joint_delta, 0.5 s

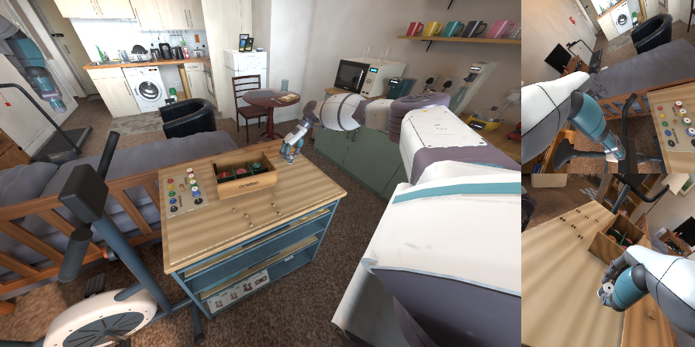R joints 108 79 -103 60 138 -75 -100, 592 -744 81, 0 0 -100, 38 93 0, 20, tips 22 37 153, 34 77 155, 9 77 154. L joints 108 10 -46 83 40 -109 46, 832 -41 491, 0 0 -100, -100 0 0, 119, tips 22 14 152, 30 -130 154, 6 -130 154. Torso joints 469. Camera 181 -62 619, 52 -56 -64, -73 -68 0

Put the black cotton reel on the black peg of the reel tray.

R606531526581426443621485t501508498i499495499m500496498 L500500500500500501500500
